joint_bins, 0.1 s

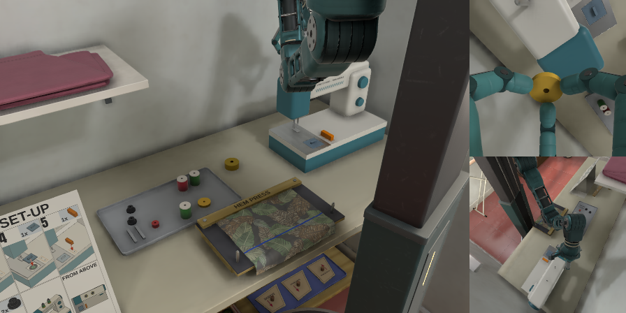R joints 43 50 96 -24 -110 -158, 429 -386 322, 1 0 -100, -17 99 0, 31, tips 0 -26 136, 20 12 137, -19 11 137. Torso joints 677. Base. Camera -260 671 771, 56 -62 -55, -75 -66 -2

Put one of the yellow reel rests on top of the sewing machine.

135 133 122 131 130 125 28 128 128 128 128 128 128 128 128 128 128 128 128 128
